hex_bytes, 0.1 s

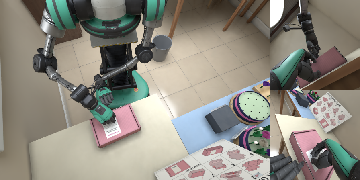R -128 763 209, 2 100 -2, 84 -3 -55, 9, tips 15 35 124, 23 60 126, 6 59 125, -10 40 66, -21 39 60. L -148 803 262, 37 35 -86, -14 94 32, 17, tips 15 -24 124, 15 -69 125, 7 -44 74, -10 -40 66, -21 -39 59. Base. Camera 1605, 1 90 43, 100 -1 0

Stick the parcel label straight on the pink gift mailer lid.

800800800800800800DBF8008008008008008008008008008008008008008008007F97F57F1800800800D20800800800800800800800800800800800800800800800800800800
